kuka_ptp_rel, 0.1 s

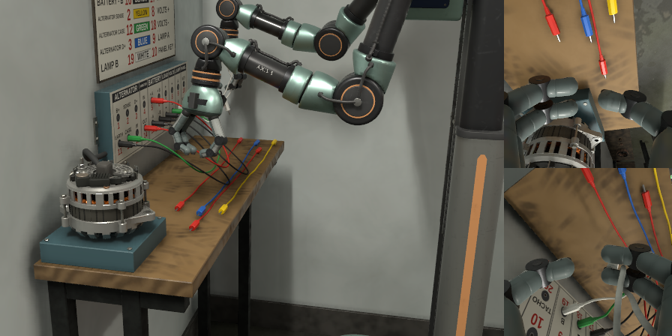R joints 30 13 79 17 -107 -154, 573 -306 177, 5 9 -99, -89 45 0, 23, tips 0 -21 130, 12 19 130, -12 19 130. L joints 9 2 104 -7 -107 -21, 479 280 141, 10 15 -98, -95 32 -5, 17, tips 0 18 130, 12 -17 130, -12 -17 130. Torso joints 819. Base. Camera 101 1460 501, 20 -93 -30, -98 -22 1

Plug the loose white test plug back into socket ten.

R: PTP_REL {A1 -0.08, A2 -0.24, A3 -0.98, A4 -0.30, A5 1.02, A6 -0.25}
R: GRIP(64.0)
R: SET_thumb({thumb_x 0.0, thumb_y -3.6, thumb_z 7.1})
R: SET_index({index_x 0.0, index_y 8.1, index_z 12.1})
R: SET_middle({middle_x 0.0, middle_y 14.4, middle_z 11.1})
L: GRIP(17.3)
